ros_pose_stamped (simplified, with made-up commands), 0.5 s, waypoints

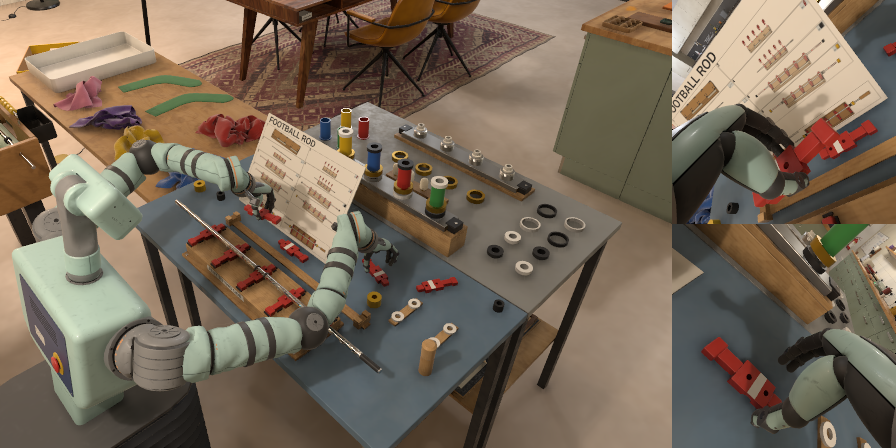R 724 -204 43, -1 0 -100, 97 -24 -1, 56, tips 12 5 105, 18 73 106, 3 74 105. L 555 69 158, -1 1 -100, -98 -22 0, 28, tips 12 -18 104, 17 -58 105, 3 -58 105. Base. Camera -110 -920 1089, 53 56 -64, 73 -69 0
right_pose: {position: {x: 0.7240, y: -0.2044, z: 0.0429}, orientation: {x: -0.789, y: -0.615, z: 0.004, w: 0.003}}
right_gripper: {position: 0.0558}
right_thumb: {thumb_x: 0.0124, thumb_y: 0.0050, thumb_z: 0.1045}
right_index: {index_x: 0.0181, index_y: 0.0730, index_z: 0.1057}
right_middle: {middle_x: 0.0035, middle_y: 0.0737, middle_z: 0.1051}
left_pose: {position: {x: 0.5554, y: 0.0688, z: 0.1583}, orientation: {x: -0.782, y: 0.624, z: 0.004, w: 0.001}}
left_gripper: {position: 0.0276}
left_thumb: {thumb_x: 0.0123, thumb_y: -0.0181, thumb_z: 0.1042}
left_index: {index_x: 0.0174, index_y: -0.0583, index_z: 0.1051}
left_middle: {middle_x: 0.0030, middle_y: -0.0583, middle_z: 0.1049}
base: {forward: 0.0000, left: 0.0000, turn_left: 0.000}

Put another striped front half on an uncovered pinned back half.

right_pose: {position: {x: 0.7375, y: -0.1841, z: 0.0329}, orientation: {x: -0.790, y: -0.613, z: 0.000, w: 0.002}}
right_thumb: {thumb_x: 0.0125, thumb_y: 0.0048, thumb_z: 0.1045}
right_index: {index_x: 0.0181, index_y: 0.0725, index_z: 0.1057}
right_middle: {middle_x: 0.0035, middle_y: 0.0732, middle_z: 0.1051}
left_pose: {position: {x: 0.5554, y: 0.0688, z: 0.1583}, orientation: {x: -0.779, y: 0.627, z: 0.003, w: 0.001}}
left_gripper: {position: 0.0131}
left_thumb: {thumb_x: 0.0121, thumb_y: -0.0292, thumb_z: 0.1021}
left_index: {index_x: 0.0170, index_y: -0.0515, index_z: 0.1033}
left_middle: {middle_x: 0.0034, middle_y: -0.0540, middle_z: 0.1040}
base: {forward: -0.0002, left: 0.0008, turn_left: 0.000}
